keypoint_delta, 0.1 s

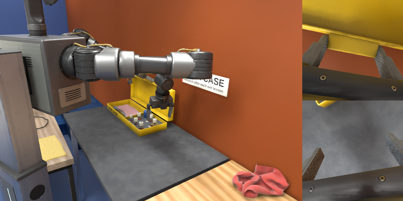R 46 461 1029, -8 97 23, 94 0 33, 110. L -12 359 1436, 72 53 45, -53 0 85, 80. Base. Camera 1427, 0 34 94, 100 -1 0

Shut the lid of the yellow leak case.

R500500500 L479492488495515489488515499
